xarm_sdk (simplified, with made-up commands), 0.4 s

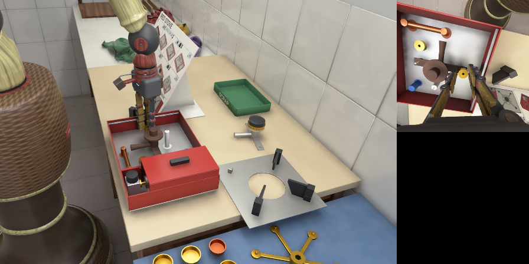R 471 -93 57, 0 0 -100, -45 89 0, 30. Base. Camera 473 -925 632, 15 80 -58, 99 -15 5
arm.set_servo_cartesian([470.7, -93.3, 56.9, -179.9, 0.1, -153.5])
arm.set_gripper_position(195)
base.move(0.0, 0.0, 0.0)

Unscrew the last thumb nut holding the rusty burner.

arm.set_servo_cartesian([470.6, -93.1, 56.7, -179.8, 0.0, -210.2])
base.move(-0.1, 0.0, 0.0)
